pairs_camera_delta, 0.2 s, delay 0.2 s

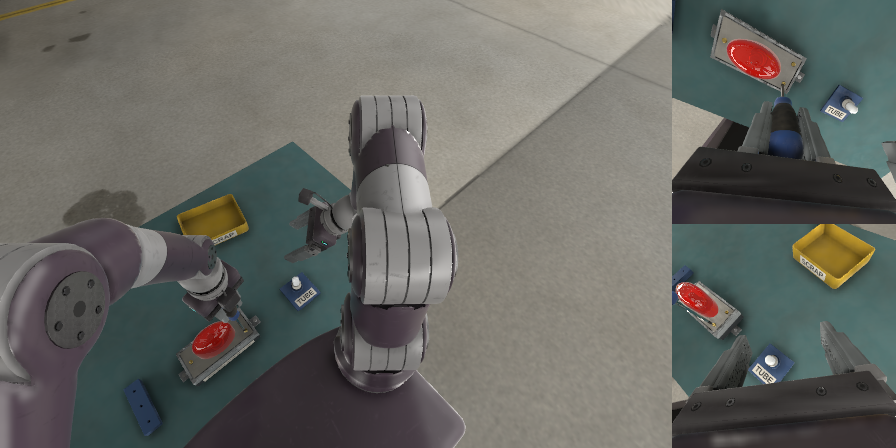R -101 40 801, -73 36 58, 5 -82 57, 85. L -224 174 685, -1 56 83, 53 -70 48, 30. Base. Camera 857, 0 -58 -82

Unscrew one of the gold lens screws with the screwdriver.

R: position x=+0 y=+0 z=+0 | L: position x=+2 y=+1 z=+3 rotation rx=+0.3 ry=+23.9 rz=+33.9 grip=-9 | base forward=+0 left=+0 turn_left=+0.0
